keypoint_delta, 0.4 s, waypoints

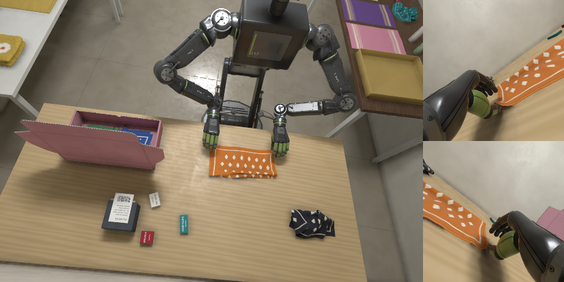R 109 1053 464, -7 74 -67, -5 -68 -73, 24, tips 15 27 124, 21 67 125, 4 66 125, -13 67 122, -27 69 109. L 418 1053 440, -6 74 -66, 7 67 74, 25, tips 15 -27 124, 21 -66 125, 4 -67 125, -12 -67 121, -28 -69 109. Base. Camera 1082, 9 90 42, 100 -10 0

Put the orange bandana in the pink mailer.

R495497508500503503500496497t500500500i500499500m500500500r500500500l500500500 L506497507499496497500502503t500500500i500500499m500500500r500500500l500500500 B500500500
